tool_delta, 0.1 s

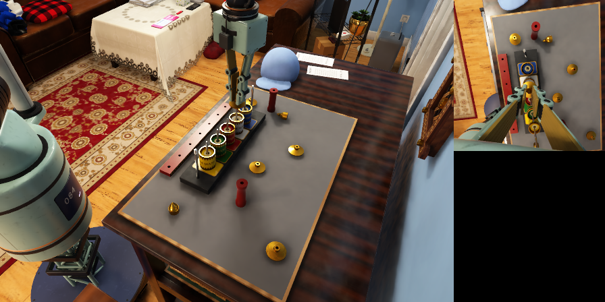R 35 525 761, 0 100 0, 72 0 -70, 14. Camera 707, 0 71 70, 100 0 0

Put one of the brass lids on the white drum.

R500499505500500500495
